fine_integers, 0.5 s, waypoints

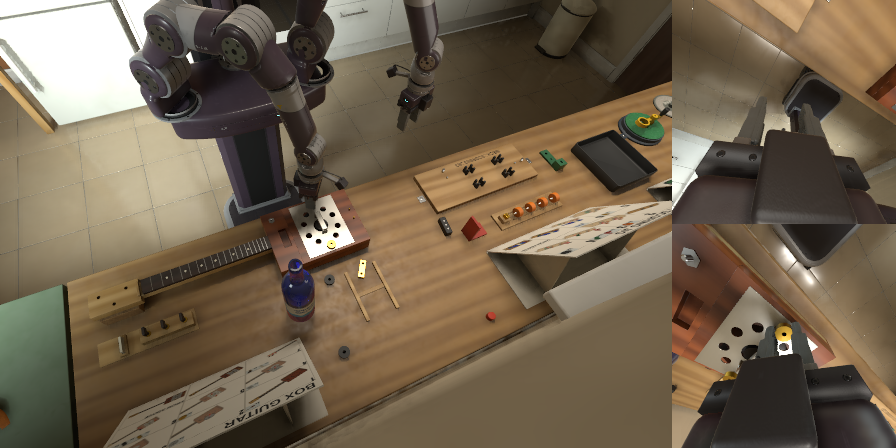R 341 77 79, 0 1 -100, -82 57 0, 23. L 250 428 189, -1 -1 -100, 34 -94 0, 48. Base. Camera 886 -131 948, -44 24 -86, 40 91 5
34127,7740,7883,-14474,27808,50,2286,24961,42803,18917,30894,5372,-232,4762,0,0,0

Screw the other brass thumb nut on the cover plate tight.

34094,7646,7693,-24381,19766,69,3786,24954,42805,18906,30893,5373,-229,4762,2,-5,0
